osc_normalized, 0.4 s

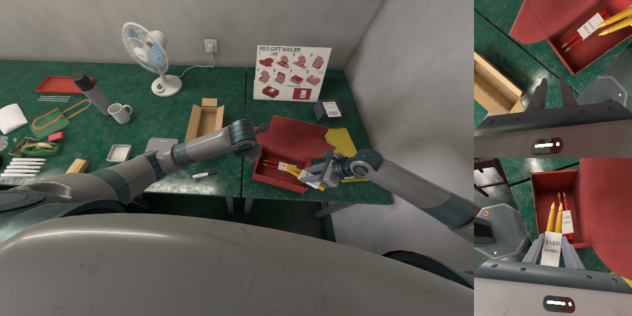R 452 -243 126, 16 38 -91, 92 -40 0, 44. L 479 32 173, 26 -3 -97, -60 -79 -13, 30. Base. Camera 118 8 831, 46 8 -88, 16 -99 0

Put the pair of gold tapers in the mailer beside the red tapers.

[0.046, 0.376, -0.023, 0.004, -0.009, 0.295, 0.47, 0.002, 0.002, -0.001, 0.000, 0.000, 0.000, 0.53, 0.000, 0.000, 0.000]
